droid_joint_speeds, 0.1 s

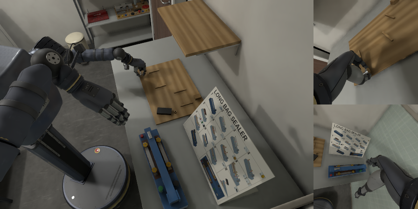R joints 116 15 -82 111 81 -98 94, 440 29 439, 0 0 -100, 100 0 0, 96, tips 15 -12 123, 21 106 124, 4 106 125, -13 107 122, -28 104 102. L joints -43 35 40 108 37 -51 20, 284 587 31, 0 0 -100, -82 -57 -1, 7, tips 15 -30 124, 16 -59 126, 6 -44 65, -9 -41 57, -21 -40 53. Torso joints 809. Camera 728 -245 931, -24 55 -80, 95 30 -8

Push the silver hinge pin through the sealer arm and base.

[0.00, 0.00, 0.00, -0.01, 0.00, 0.00, -0.01, 0.00, 0.000, 0.000, 0.000, 0.000, 0.000, 0.000, 0.000, 0.000, 0.000, 0.000, 0.000, 0.000, 0.000, 0.000, 0.000, -0.01, 0.12, -0.02, 0.21, 0.07, -0.23, 0.04, 1.00, 0.000, 0.000, 0.000, 0.000, 0.000, 0.000, 0.000, 0.000, 0.000, 0.000, 0.000, 0.000, 0.000, 0.000, 0.000, 0.000]
